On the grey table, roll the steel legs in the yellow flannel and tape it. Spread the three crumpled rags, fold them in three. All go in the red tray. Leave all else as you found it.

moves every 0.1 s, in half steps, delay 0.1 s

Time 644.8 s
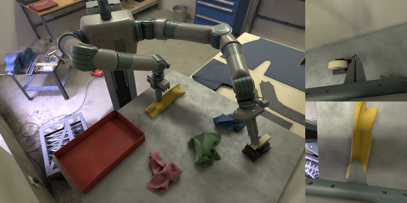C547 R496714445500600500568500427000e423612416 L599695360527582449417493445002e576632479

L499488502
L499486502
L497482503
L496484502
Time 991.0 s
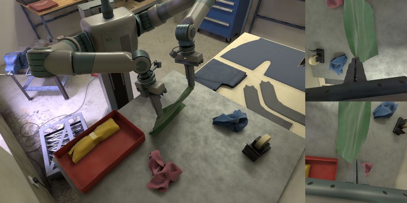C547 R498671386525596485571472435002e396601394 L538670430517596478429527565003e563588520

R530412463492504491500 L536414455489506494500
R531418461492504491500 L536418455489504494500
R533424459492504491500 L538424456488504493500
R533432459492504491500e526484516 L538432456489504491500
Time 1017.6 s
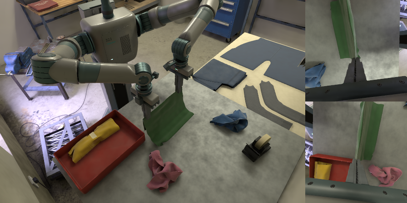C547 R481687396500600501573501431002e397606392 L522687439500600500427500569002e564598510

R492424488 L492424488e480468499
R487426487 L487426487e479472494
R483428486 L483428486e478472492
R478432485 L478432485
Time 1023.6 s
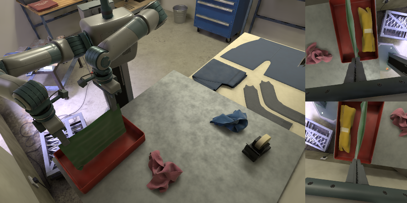C547 R404667350500600500572500431002e335613399 L445667392500600500428500569002e493595464

R490508512e489502504 L490508512
R489510514 L487512516
R489512514 L487514516500502500500
R491514511 L490516512
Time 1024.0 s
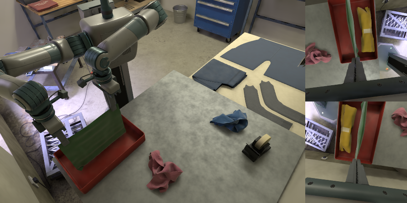C547 R402668351500600500572500431002e333614399 L444668394500600500428500569002e493594464

R495516506500502500500 L495516509
R500518503 L499518504
R505518497 L506518499
R511520493 L511520493
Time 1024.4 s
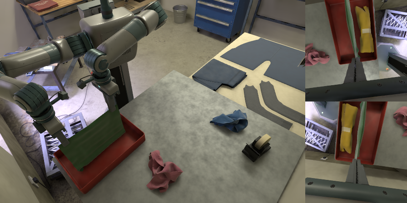C547 R401672352500600500571500430002e332616400 L442672395500600500428500570002e494596463

R514520488 L517520488
R520522485498500499500 L520522485
R522524482 L522524482500500500500
R523526480 L523526480
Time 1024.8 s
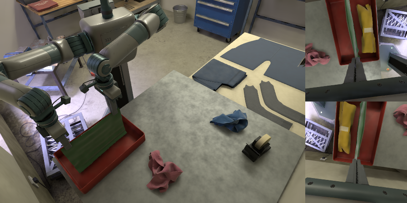C547 R403676349500600500571500430002e334617398 L445676392500600500428500570002e495599461

R526526480 L525528479
R526528480 L528528478
R525528479 L526530480
R525530479 L526530480
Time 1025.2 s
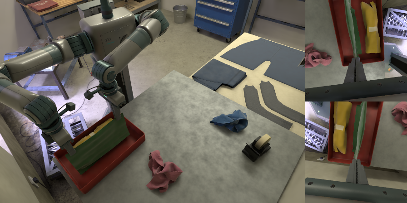C547 R407680346500600500571500430002e338617396 L448680389500600500428500570002e495603460

R525530479 L523532480
R523532480 L523532480
R523530480e538504484 L522532482
R522530482 L522530482
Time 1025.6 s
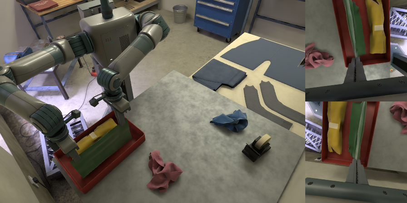C547 R411686342500600500571500430002e343619393 L452686385500600500428500570002e496607458

R521528483 L521528483
R520526485 L520528485
R520526485 L518528487
R518524487 L518526487
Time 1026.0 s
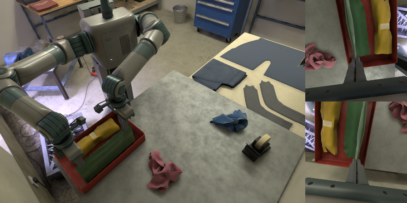C547 R414691338500600500571500430002e347620392 L456691381500600500428499570002e496612456

R518524487 L518524487
R516522487 L517522488
R513518490 L515518491
R511514493 L511516493
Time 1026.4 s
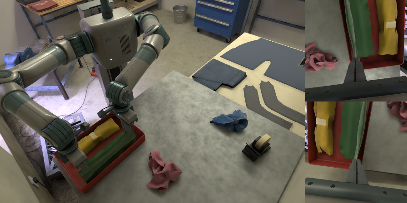C547 R417696335500600500571500430002e351622390 L459696378500600500428500570002e495617455

R507506498
hold
hold
hold
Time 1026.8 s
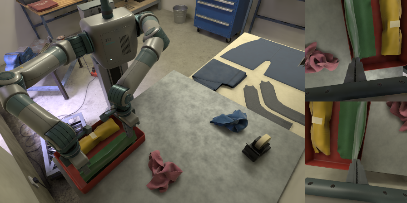C547 R419698334500600500571500430002e353623389 L460698377500600500428500570002e495619454

hold
hold
R500498503
R499498502
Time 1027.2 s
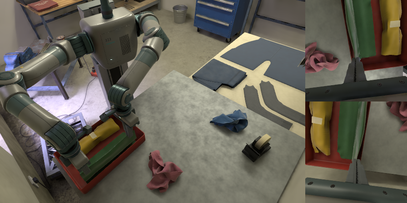C547 R419698334500600500571500430002e353623389 L460698377500600500428500570002e495619454

hold
hold
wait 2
R502500504497500497500 L502500504497500497500
R502502504494500495500 L502502504494500495500
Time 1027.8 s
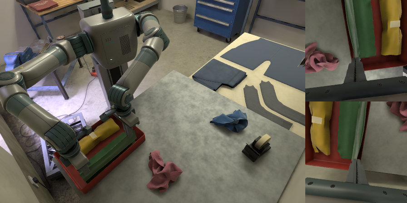C547 R418698334500600500571500430002e353623389 L460698377500600500428500570002e495619454

R502504504490498490500 L502506504490500490500
R502506504486498486500 L502508504486500486500
R501508506484498482500 L501510506484500482500
R501508506484500482500 L501510506481500482500e500486503
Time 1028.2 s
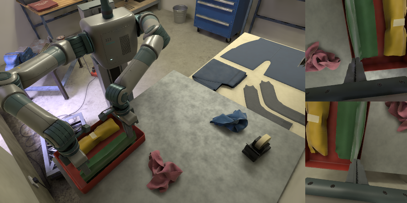C547 R419699334506600494572492431002e349624390 L460699377506600494429508570002e496616455

R498510506482500481500 L499510507482500481500e496492502
R498510506482500481500 L497512507483500483500e497498500
R498510506485500483500 L497510507484500485500e494502498
R498506506488500486500 L496508505487500487500e494506498
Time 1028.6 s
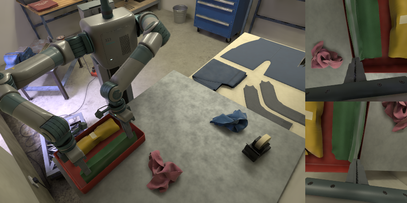C547 R419701335516597484570477432002e339627393 L460702377516597484430523568002e496613456

L499502504e495508496
R499500504495500496500
L502498504498500499500
hold
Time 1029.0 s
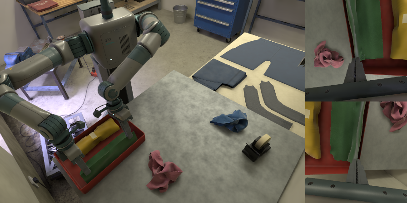C547 R418702335521596480569471434002e333629396 L460702378521596480431529567002e496613456

R500498503 L499498504
hold
hold
hold
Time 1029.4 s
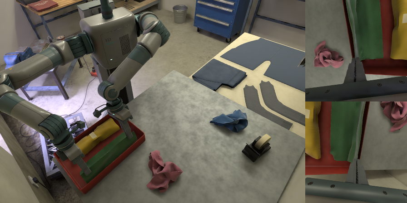C547 R418702335521596480569471434002e333629396 L460702378521596480431529567002e496612456

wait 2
R499496504 L499498504
R495496506498500499500 L497498507498500499500
R491496511 L491498511497500497500
R489498514497500497500 L489498514e497510495
R486498517497500497500 L485498516498500496500e500514497
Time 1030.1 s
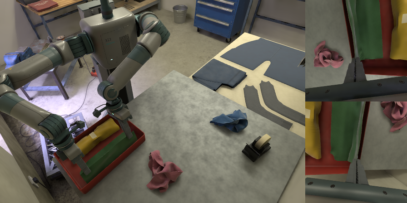C547 R418702335521595479569470434002e332629396 L459703378521595479431530566002e496612457

R486500517497500497500 L485500516498500496500e499518494
R483502517498502496500 L483500517495500496500e495510496
R481504521498500496500 L481504521e491502498
R480506522497500495500 L480506525495500496500e487500497
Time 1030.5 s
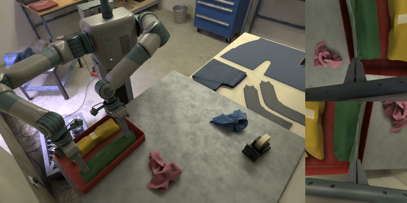C547 R415703338523595478568468434002e328630398 L457703380523595478432532566002e496613456

R480506525495500496500 L477508525
R477508525495500496500 L479510527497500495500e489512494
R477512525495500496500 L478512524497500495500e493522492
R477516525497500495500 L478516524495500496500e495526491
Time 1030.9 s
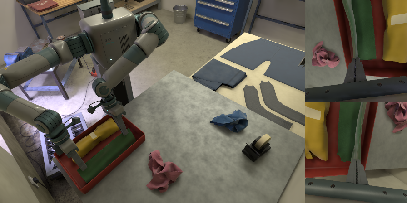C547 R411705342525594475567465435002e321633402 L452705385526594475433535565002e494613456

R477518525497500495500 L477520525495500496500
R478520524497500495500 L480522525495500496500
R480522525495500496500 L480524525497500495500e486524492
R481526523495500496500 L481526523497500495500e490534490
